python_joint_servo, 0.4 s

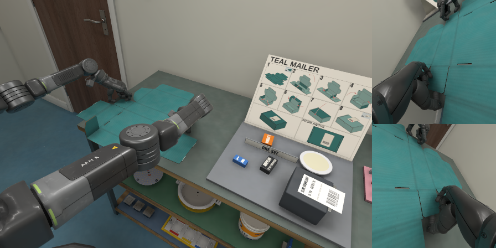R joints 90 11 -99 12 137 -59 -66, 730 -180 797, 4 6 -100, 60 80 7, 25, tips 15 19 106, 16 74 107, 6 44 74, -10 41 66, -21 39 59. L joints 78 17 -47 34 79 -63 -49, 718 178 798, 4 -5 -100, -63 77 -6, 26, tips 15 -18 107, 16 -74 107, 6 -44 74, -10 -40 66, -21 -39 60. Torso joints 205. Base. Camera 90 -559 1441, 66 38 -65, 52 -86 3
right.servo_j([1.571, 0.196, -1.736, 0.211, 2.387, -1.023, -1.156])
right.gripper.move(0.025)
right.move_thumb(0.015, 0.019, 0.106)
right.move_index(0.016, 0.074, 0.107)
right.move_middle(0.006, 0.044, 0.074)
right.move_ring(-0.010, 0.041, 0.066)
right.move_little(-0.021, 0.039, 0.059)
left.servo_j([1.361, 0.302, -0.829, 0.591, 1.376, -1.106, -0.849])
left.gripper.move(0.026)
left.move_thumb(0.015, -0.018, 0.107)
left.move_index(0.016, -0.074, 0.107)
left.move_middle(0.006, -0.044, 0.074)
left.move_ring(-0.010, -0.040, 0.066)
left.move_little(-0.021, -0.039, 0.060)
torso.move(0.205)
base.move(0.000, 0.000, 0.000)

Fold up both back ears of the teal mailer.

right.servo_j([1.623, 0.420, -1.800, 0.697, 2.307, -0.833, -0.945])
right.move_thumb(0.018, 0.020, 0.106)
right.move_index(0.016, 0.075, 0.108)
right.move_ring(-0.010, 0.040, 0.066)
left.servo_j([1.276, 0.399, -0.838, 0.852, 1.345, -1.112, -0.698])
left.gripper.move(0.024)
left.move_thumb(0.018, -0.020, 0.106)
left.move_little(-0.022, -0.039, 0.060)
